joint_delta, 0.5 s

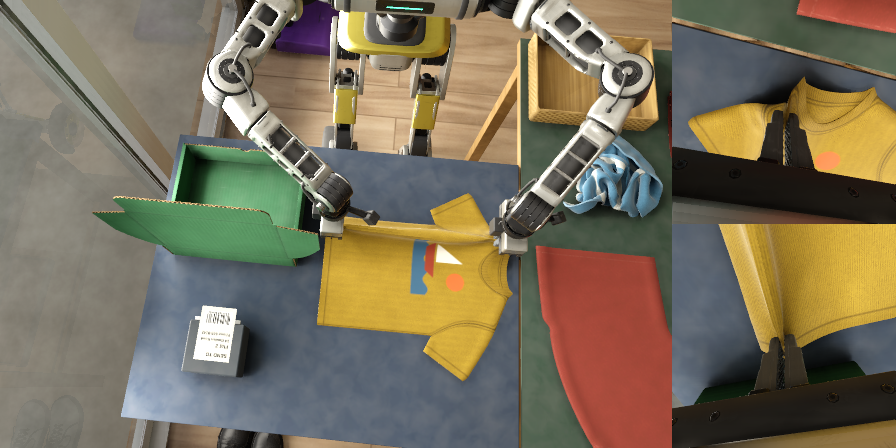R joints 98 24 -114 82 100 -70 -34, 501 -115 60, 1 0 -100, 100 -2 1, 4. L joints 102 42 -121 83 -78 68 -55, 509 266 60, 0 0 -100, 100 -2 0, 4. Torso joints 379. Base. Camera 855 -78 1220, -29 -3 -96, -8 100 0

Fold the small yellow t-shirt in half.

R558507522506546439489501 L559513524513525571497496 B500500500
